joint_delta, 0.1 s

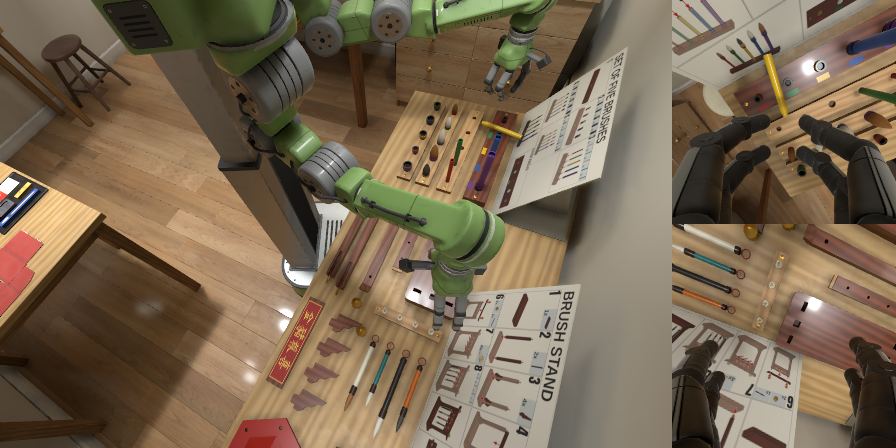R joints 40 -25 92 48 115 154 -15, 383 -446 177, 0 0 -100, 0 100 0, 126, tips 18 -74 147, 18 74 147, -18 74 147, -18 -74 147. L joints -7 13 75 16 47 -130 92, 590 134 164, 0 0 -100, -79 -62 0, 28, tips 18 22 147, 18 -22 146, -18 -22 146, -18 21 146. Torso joints 724. Base. Camera 279 -664 866, -16 47 -87, 99 7 -15

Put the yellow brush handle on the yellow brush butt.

R500500498501501499501500i500500500m500500500r500500500 L506488505496488518633499t500500500i500500500m500500500r500500500 T501 B500500500
